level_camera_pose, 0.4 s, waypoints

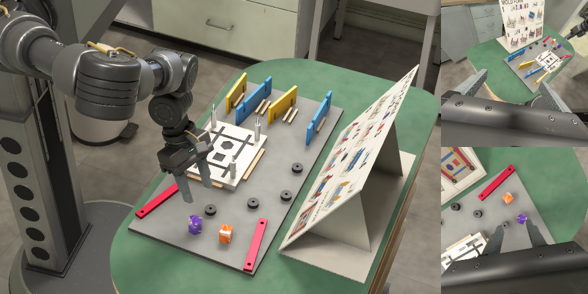R -56 1128 1070, 23 95 -22, -69 0 -73, 48. L 173 951 1703, 22 59 -78, -96 0 -28, 110. Base. Camera 1246, 0 68 73, 100 1 0
R486782517523595478431500427048 L543738676522559422404500472110 B500500500

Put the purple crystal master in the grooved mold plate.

R485789512523595478432500427045
